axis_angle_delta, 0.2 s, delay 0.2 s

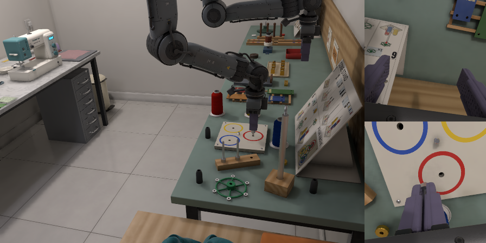R 258 11 74, 0 0 -100, 0 100 0, 6. L 427 306 263, 0 0 -100, 0 100 0, 94. Base. Camera 347 -1099 688, -28 84 -47, 96 28 -7

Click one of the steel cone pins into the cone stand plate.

right position: -0.2 2.9 -0.6; rotation: 0.85 -0.51 -0.15 0.2; gripper: 0.0
left position: 0.0 0.0 0.0
base: 0.0 0.0 0.0
